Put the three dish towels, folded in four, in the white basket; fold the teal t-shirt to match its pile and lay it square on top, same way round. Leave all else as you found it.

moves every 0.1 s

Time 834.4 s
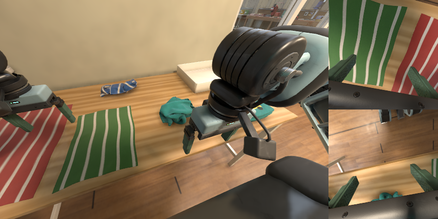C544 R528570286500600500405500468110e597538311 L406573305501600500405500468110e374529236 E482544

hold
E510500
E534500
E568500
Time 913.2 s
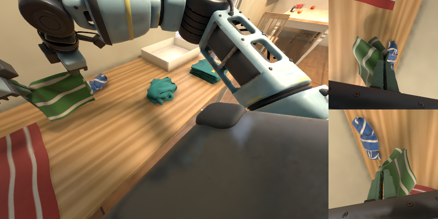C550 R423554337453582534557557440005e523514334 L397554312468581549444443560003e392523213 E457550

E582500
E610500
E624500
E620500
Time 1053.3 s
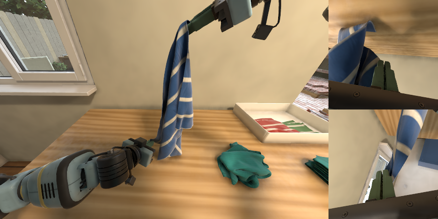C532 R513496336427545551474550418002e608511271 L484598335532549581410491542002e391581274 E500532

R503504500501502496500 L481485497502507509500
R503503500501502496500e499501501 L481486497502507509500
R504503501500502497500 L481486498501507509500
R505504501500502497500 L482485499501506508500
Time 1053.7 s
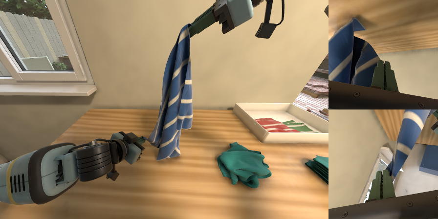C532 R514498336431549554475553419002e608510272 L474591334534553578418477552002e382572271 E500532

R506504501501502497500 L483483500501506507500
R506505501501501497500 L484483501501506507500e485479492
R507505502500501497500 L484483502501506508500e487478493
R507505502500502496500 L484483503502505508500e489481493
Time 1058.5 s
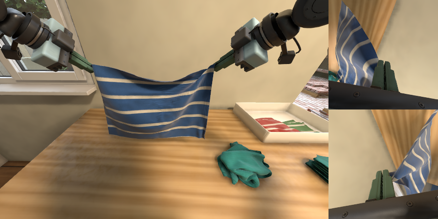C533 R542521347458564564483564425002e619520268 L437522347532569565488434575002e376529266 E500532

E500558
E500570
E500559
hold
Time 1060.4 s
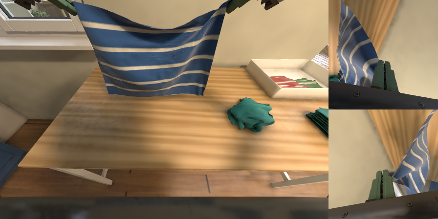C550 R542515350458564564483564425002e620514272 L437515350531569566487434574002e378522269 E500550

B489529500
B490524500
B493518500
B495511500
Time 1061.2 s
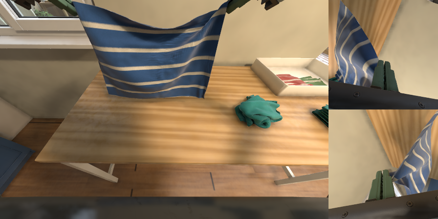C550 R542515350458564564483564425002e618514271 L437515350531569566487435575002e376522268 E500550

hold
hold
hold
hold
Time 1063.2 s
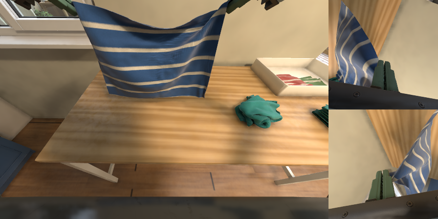C550 R542515350458564564483564425002e618514271 L437515350531569566487434574002e376522268 E500550

hold
hold
hold
R501501506501500499500 L501501505
R502501512501499499500 L501501510501501501500
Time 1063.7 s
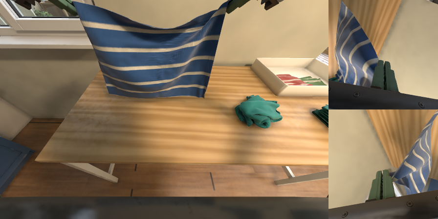C550 R542515351458564564484565425002e618514272 L437515351531569566487434574002e377522269 E500550

R502502517502498498500 L501501514502501501500
R502502519503498497500 L502501516502501501500
R503501520503498497500 L502501517503502501500
R504501521503498497500 L502501517503502501500
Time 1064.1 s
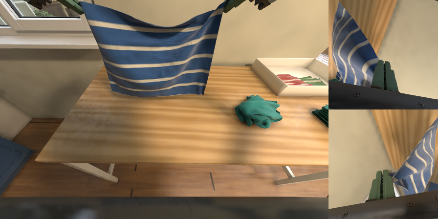C550 R543515359458564565489567427002e615515275 L437516357532567567490432573002e380523272 E500550

R504502522503498497500 L502501518503501501500
R503502522503497497500 L502501518503502501500
R503501522503497497500 L502502518
R503501522503498497500e489498508 L502501518502501500500
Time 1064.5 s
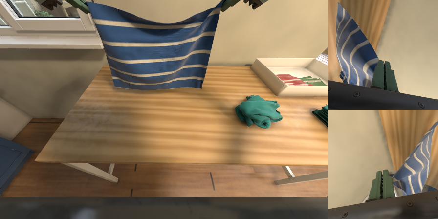C550 R544516368458563566495570429002e611516279 L438516365533565568493430571002e383524275 E500550

R503502522503498497500e488499509 L502501518503502501500
R504502521503498497500e489500508 L501501518503502501500
R504504520502498497500 L502502517503501501500
R503504518502498497500 L502504515502501501500
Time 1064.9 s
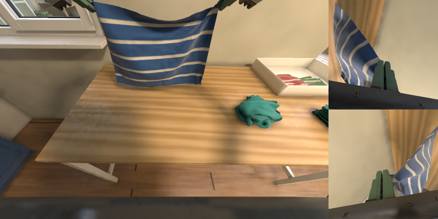C550 R546517378459562566500573432002e606516283 L439517373533563570495427568002e387524279 E500550

R502508514502498498500 L502508512502501501500
R501511510502499498500 L501511508
R501515505 L501515503
R501518500 L500517499e492506495
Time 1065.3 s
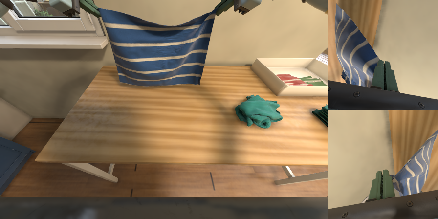C550 R546522382459562567504574433002e604518284 L439522377533562571496426567002e388527280 E500550

R501519496 L500520495500501500500
R501519493 L500519492
R500517490499499500500 L501518490499500500500
R501518487498499500500e513503492 L501517487498500500500
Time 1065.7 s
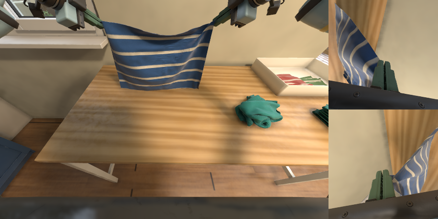C550 R547530379459562567504574433002e609522283 L439530374534562571496426567002e383530277 E500550

R501516485498500500500e513504492 L501517485498500500500
R502515484498500500500e512505493 L501516484498500500500
R502516484 L501516483498501500500
R501515484498499500500 L501516483498501500500
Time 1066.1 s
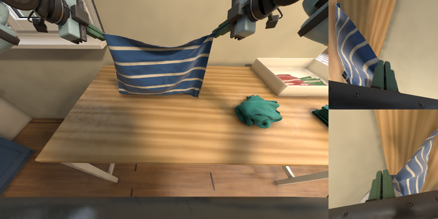C550 R547537373459564565504572431002e615525279 L440538367534564569496428569002e379533273 E500550

R501515483498500500500 L501515484498500500500
R501516483498500500500 L501515484498500500500
R502516484498500500500 L502515483498500500500
R502516484498500500500 L502515483498500500500
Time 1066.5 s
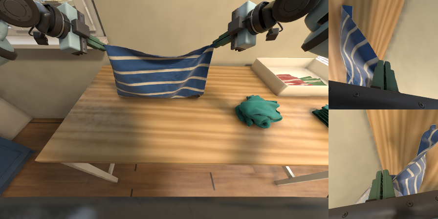C550 R548544366459566563504570429002e620528275 L441544360534566567496430571002e374536269 E500550

R501515484498500500500 L502516484497501500500
R501515484498499500500 L501516484
R501516484498499499500 L501516484498500500500
R502515485498500499500e508500491 L501514485498500500500
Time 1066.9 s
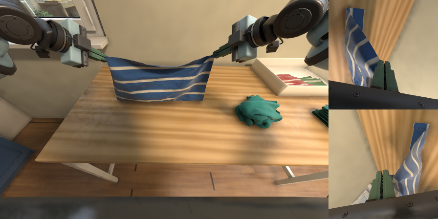C550 R549551358459568561504568427002e624530272 L441551353534568565496432573002e371539266 E500550

R501509491498500500500e504498495 L501508490
R500502497e502501498
L500501500
hold
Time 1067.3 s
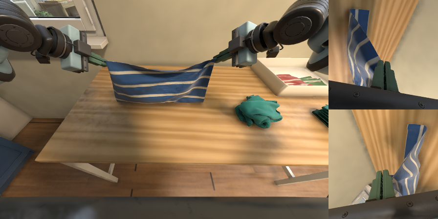C550 R549553356459569560504567426002e625530270 L441553350534569564496433574002e370540264 E500550

hold
hold
hold
hold
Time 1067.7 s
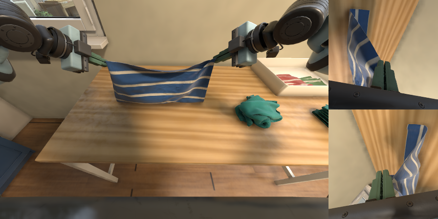C550 R549553356459569560504567426002e625530270 L442553350534569564496433574002e370540264 E500550

hold
hold
R501507493499500500500 L501506493498500500500
R503514486498500500500 L502513487497500500500
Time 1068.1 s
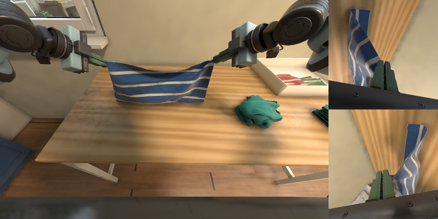C550 R549554355459569559504566425002e626531270 L442554349534569563496434575002e370540264 E500550

R503516484498500500500 L502517484497500500500
R502516484497500499500 L502516484497500500500
R501517484496499499500 L501516484497500500500
R501516484497500500500 L501517484497500500500
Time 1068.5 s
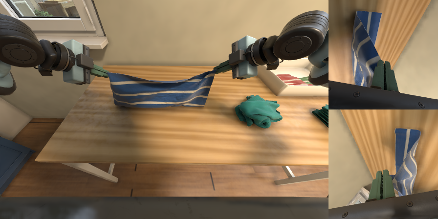C550 R550562348460572556505563423002e629533266 L443561342534572561496437577002e368542261 E500550

R501516484497500500500 L501516483497501500500e494502491
R502516484497500500500 L502516483496501500500e495499492
R502516484497500500500 L501516484496500500500
R502517484497499500500 L501517484497500500500
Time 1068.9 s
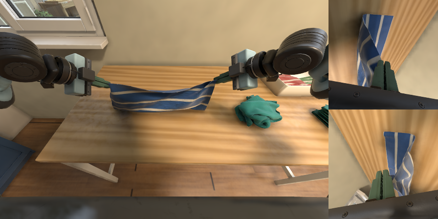C550 R551568342460574554504561420002e632536263 L443568336534574557496440580002e365543257 E500550

R501518484496499499500 L501517483497500500500
R501516484496500499500 L502515484497500500500
R501515484497500500500 L502516484496500500500
R501516484497500500500 L501516484496500500500
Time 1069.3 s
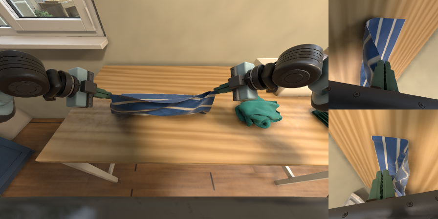C550 R551576334460577550505556417002e634538260 L444576328534577554495444583002e364545254 E500550

R502517484496500500500 L501516483497501500500
R502516484496500500500 L501516483497501500500
R501516484496500500500e503501494 L501516484496500500500
R501517484496500499500 L501516484495500500500
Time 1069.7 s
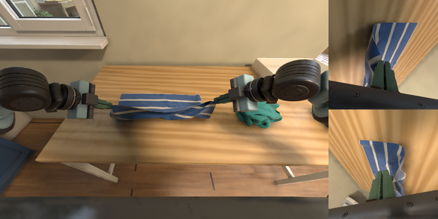C550 R552583327460580546504551414002e636540256 L445583321535580550496449586002e362547251 E500550

R501516484495499499500 L502516483495500500500
R501517483495500500500 L501516483495500499500
R501516483495500500500 L501516483495500499500
R501516483495500500500 L501516483495500500500
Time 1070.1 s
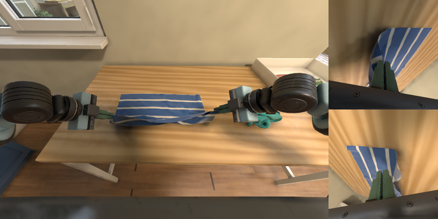C550 R552590319460583540505545411002e637542254 L445590313536583544495455589002e361548248 E500550

R501516483495500500500 L501516483495500500500
R502516484495500500500 L501516484495500500500
R502516483495500500500 L501516483495500500500
R501516483495500499500 L502515483495500500500
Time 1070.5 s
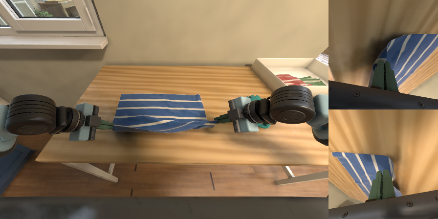C550 R553597312461585534505539408002e639544251 L446597306535585538495461592002e360550246 E500550

R501516483495500499500 L502515483495500500500
R502516483496500500500 L501515483495500500500
R502514484496500500500 L501514483
R501513484 L502512484497500500500
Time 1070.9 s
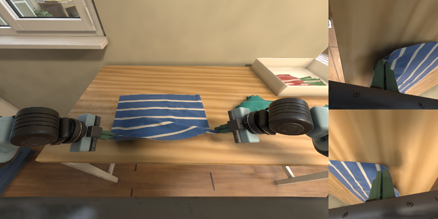C550 R554604304461588529505533406002e640545248 L447604299535588533495467594002e359552244 E500550

R501511487498500500500 L501510486
R501508489 L501508489498500499500
R500505493499499500500 L501505493
hold
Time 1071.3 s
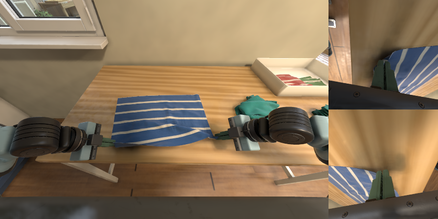C550 R554607300461588527505531405002e641547246 L447607294536588530494470595002e359553242 E500550

R500500500
hold
hold
hold
R500500498498500500500 L500500499499501500500
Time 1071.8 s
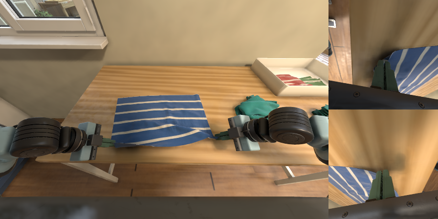C550 R554608300461588526506531405002e641547246 L447607294536588530495470595002e359553242 E500550

R501501496497500500500 L499500496497501500500
R501501493496500501500 L499501494496500499500
R501501491494500501500 L499501492495500499500
R501501490493500501500 L499501490494501499500
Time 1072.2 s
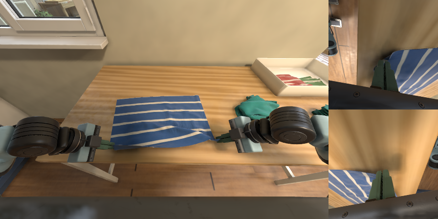C550 R555608296460589520505524403002e641546245 L447608291538589524495476597002e359552241 E500550

R501500491494500501500 L499501491494501499500
R501500493495500501500 L499501493495500499500
R500501495496500501500 L499501495496500499500
R500501497 L499501497
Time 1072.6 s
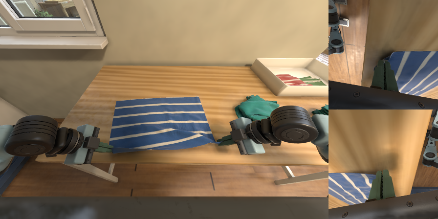C550 R555608294459590514505518402002e641546245 L447608288539590518495482598002e358552240 E500550

hold
hold
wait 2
R500499500500500500524 L500499500500500500524
R501498500500500500526 L499498500500500500526
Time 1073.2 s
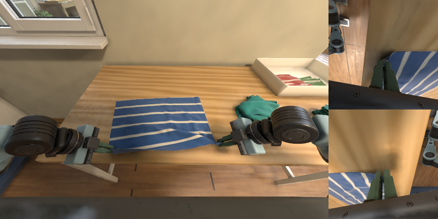C550 R555608293459590514505518402013e641546244 L446608288539590518495482598012e358552240 E500550

R505497500 L495497500
R510497500500500500512 L491497500500500500513
R516493500 L484494500
R520488500500500500508 L480489500500500500508
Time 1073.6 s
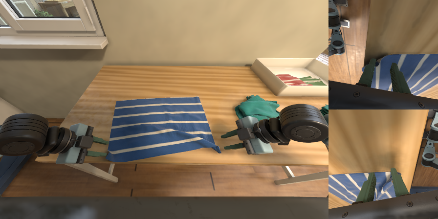C550 R560605293459590514505518402039e643545240 L441605288539590518495482598039e357549236 E500550

R518481502 L482481503
R513475505500500500510 L487475506500500500510
R507472509 L493472509
R502473510 L498474509
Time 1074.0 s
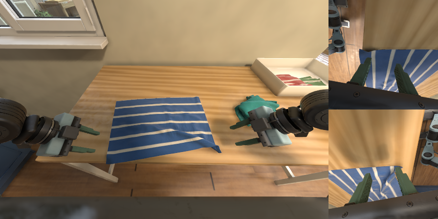C550 R565594296459590514505518402050e644543236 L436594290540590518495482598050e355546231 E500550

R500484506 L500484506
R500495502
hold
hold
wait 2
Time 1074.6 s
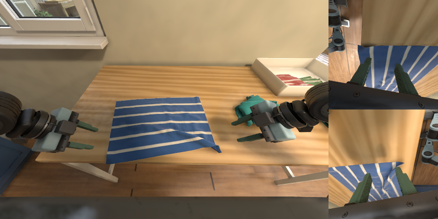C550 R565592297459590514505518402050e644542237 L436592291540590518495482598050e355545232 E500550

R494499500499503500500e499496506 L504499508500503501500
R487498499498507499500 L508498516501506503500e507502525
R483497500497510498500 L511497521501509504500e509500532
R481497499496512498500 L512496523501512504503
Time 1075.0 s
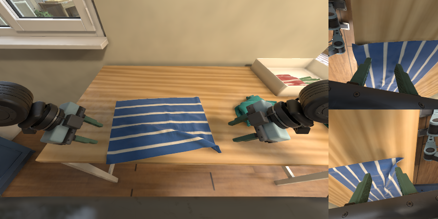C550 R560591297462591515496515401050e642541242 L439591297538591516504481598050e358545241 E500550

R479495498496514498500 L513495525501513504500
R478494498496514498503e490490526 L514495527502513504500
R477496498495514498500e488489528 L514496528502513505500
R477496498495514498500e484492530 L514496528502513505500
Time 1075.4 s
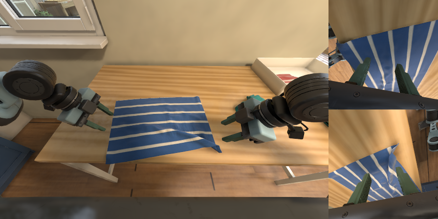C550 R552588296468593517478510403053e638537253 L444588307535593511522481596053e365545257 E500550

R477496498496514499500 L515496528502513505500
R477496498496514499500 L514496528502513505500
R477495498495514498500 L514496527501513504500
R478495498495514498500 L514495527501513504503
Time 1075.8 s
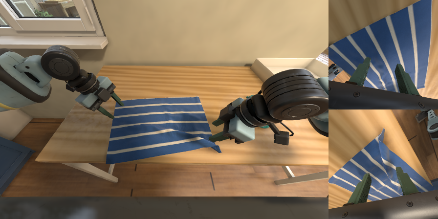C550 R541587295475595517456504410053e629535266 L451587321530595505545482588053e375545271 E500550

R478496498496514498500 L515495527502513505500
R478496498496514498500 L516496527502513505500
R478497497495515498500e474488524 L517498525502514505500
R478499497495515498500 L519499523502514505500
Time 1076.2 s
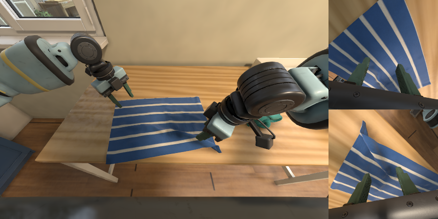C550 R532585294482597515438501422053e618530277 L458585332523597501563484576056e388544282 E500550

R478500497495515498500 L521500521502514505500
R478500497495515498500 L523500520502514505500e533492518
R479502496495515498500 L524502519502514505500
R479502496495515498500 L524501519502515505500
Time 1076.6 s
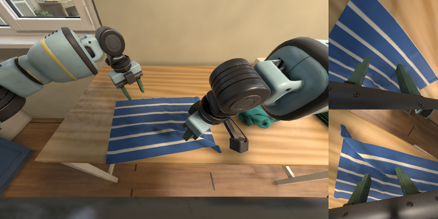C550 R522585293489599512421499438053e605527286 L468585342516599499579488560056e403541291 E500550

R480502496495516498500 L524502518502515505500
R479501497496516498500 L524501518502514505500
R479501497496515498500 L524502519502514505500
R479502496495515498500 L524502519502514505500
